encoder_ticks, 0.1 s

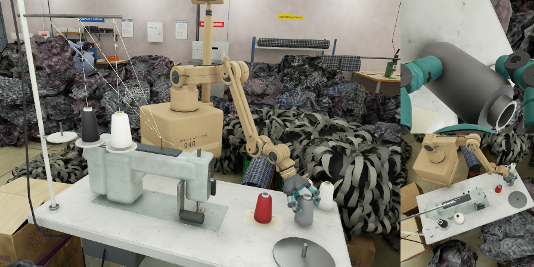R joints -3 80 150 3 50 37, 797 52 848, 64 8 -76, 65 -59 48, 62, tips 0 -39 119, 37 21 119, -36 21 120. Torso joints 248. Camera 1302 -861 1458, -75 58 -33, 60 80 3
2012,2963,3750,2088,2617,2464,62,0,-39,119,37,21,119,-36,21,120,248

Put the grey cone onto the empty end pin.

2012,2925,3743,2087,2616,2465,47,0,-34,118,29,17,117,-28,16,117,248
